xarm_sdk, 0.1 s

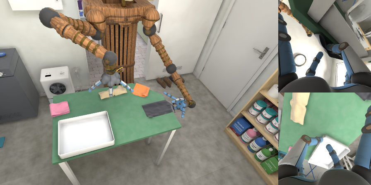R 620 -247 1060, 0 0 -100, 97 -26 0, 22, tips 0 -21 179, 146 0 157, 0 21 179, -146 0 157. L 682 267 847, 7 -92 38, 2 -38 -93, 23, tips 0 22 179, 145 0 159, 0 -21 179, -145 0 158. Base. Camera 1398 -402 1860, -64 30 -70, 34 94 9
right.set_servo_cartesian([620.3, -247.4, 1060.2, 179.9, 0.1, 74.9])
right.set_gripper_position(96)
right.move_thumb(0.0, -20.7, 179.0)
right.move_index(146.2, 0.0, 157.3)
right.move_middle(-0.2, 21.0, 178.9)
right.move_ring(-145.7, 0.1, 157.4)
left.set_servo_cartesian([682.2, 267.1, 847.2, -67.9, -0.2, -176.0])
left.set_gripper_position(101)
left.move_thumb(0.0, 21.8, 178.8)
left.move_index(144.7, 0.1, 158.8)
left.move_middle(0.0, -21.0, 179.3)
left.move_ring(-145.4, 0.0, 157.6)
base.move(0.0, 0.0, 0.0)

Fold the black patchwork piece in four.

right.set_servo_cartesian([620.4, -247.3, 1060.2, 179.9, 0.2, 74.9])
right.set_gripper_position(94)
right.move_index(146.1, 0.0, 157.3)
right.move_middle(-0.2, 20.5, 178.9)
right.move_ring(-145.5, 0.1, 157.8)
left.set_servo_cartesian([682.3, 265.8, 844.0, -67.9, -0.2, -176.0])
left.set_gripper_position(60)
left.move_thumb(0.0, 16.8, 178.8)
left.move_index(146.6, 0.2, 157.5)
left.move_middle(0.0, -15.0, 179.3)
left.move_ring(-145.7, 0.1, 157.3)
